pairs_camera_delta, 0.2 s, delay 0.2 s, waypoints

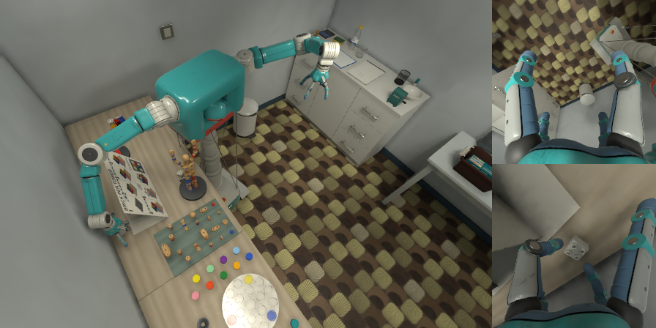R -650 338 1255, -4 44 90, -84 48 -27, 47, tips 0 -30 123, 96 0 109, 0 31 123, -92 0 112. L 340 -370 1222, -7 54 84, -66 60 -44, 126, tips 0 73 123, 73 0 123, 0 -73 123, -73 0 123. Base. Camera 1321, 7 -54 -84

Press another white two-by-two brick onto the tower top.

R: position x=-1 y=+13 z=+19 rotation rx=-0.3 ry=+0.4 rz=+0.0 grip=-14 thumb thumb_x=+0 thumb_y=+8 thumb_z=+0 index index_x=-1 index_y=+0 index_z=+1 middle middle_x=+0 middle_y=-8 middle_z=+0 ring ring_x=-4 ring_y=+0 ring_z=-4 | L: position x=+0 y=+0 z=+0 rotation rx=+0.2 ry=-0.3 rz=-0.8 | base forward=+0 left=+0 turn_left=+0.0
